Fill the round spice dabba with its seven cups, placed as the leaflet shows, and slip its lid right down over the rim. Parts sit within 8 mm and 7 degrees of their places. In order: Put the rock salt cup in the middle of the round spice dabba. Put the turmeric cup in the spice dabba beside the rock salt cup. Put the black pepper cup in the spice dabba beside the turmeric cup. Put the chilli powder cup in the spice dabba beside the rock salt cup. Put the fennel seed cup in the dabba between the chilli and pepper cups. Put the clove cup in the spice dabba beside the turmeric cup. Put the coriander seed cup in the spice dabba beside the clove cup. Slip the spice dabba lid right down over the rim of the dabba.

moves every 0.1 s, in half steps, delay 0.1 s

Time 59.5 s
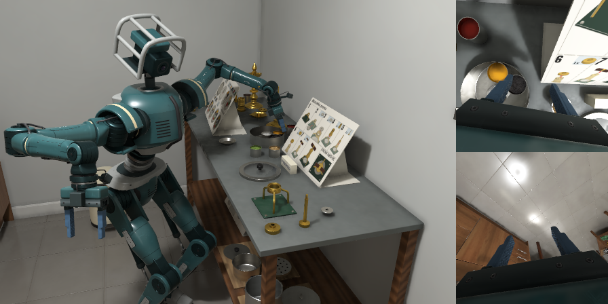C523 R411657473502594467598492484076e348615533 L568679743532594510513506401076e482608759

L537516600499474496500
L537516600499474496500
L540516600499476496500
L541518599499476496500
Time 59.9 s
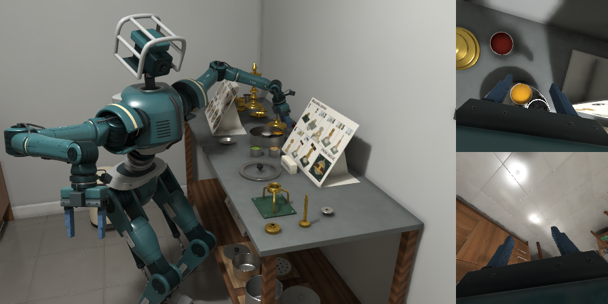C523 R411657473502594467598492484076e348615533 L576683766532594514533503406076e485612759

L540516594499476496500
L537514586500478494500
L528512564500484494500
L520508542500488497500
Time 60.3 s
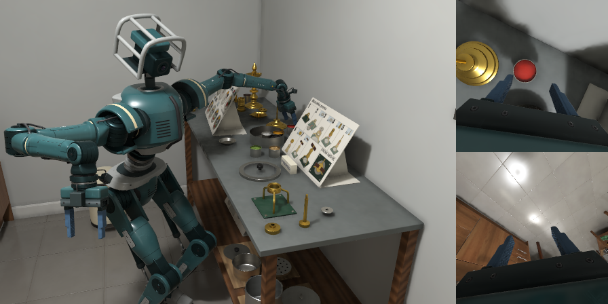C523 R411657473502594467598492484076e348615533 L584686786532593518548501412076e494621756

L511502520
hold
L500500500
hold
